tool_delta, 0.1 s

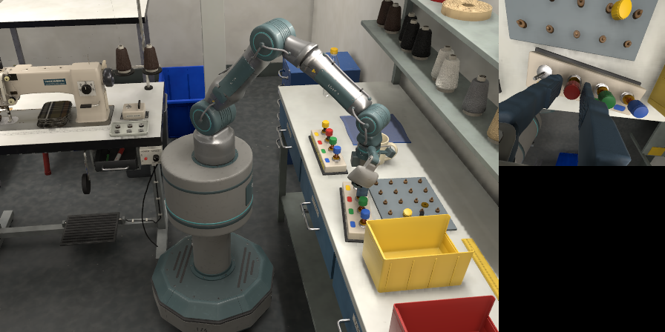R 342 945 1256, -1 100 0, -5 0 -100, 33. Camera 1025, 0 56 83, 100 0 0

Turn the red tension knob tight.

R508498501500500442500
